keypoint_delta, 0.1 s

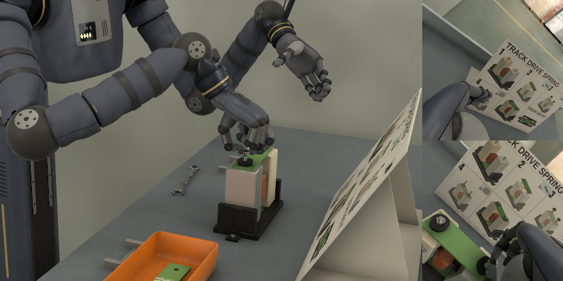R 79 434 1208, 1 100 0, 98 -1 -19, 2, tips 18 34 106, 18 58 107, 7 44 63, -10 43 55, -22 42 51. L 200 321 1407, -22 33 -92, -90 -44 5, 96, tips 15 12 123, 21 -106 124, 4 -106 125, -13 -107 122, -28 -104 102. Base. Camera 585, 1 32 95, 100 -3 0

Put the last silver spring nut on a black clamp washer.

R501505501502500499493500501t500504498i501496499m500500500r500500500l500500500 L500500500 B500500500
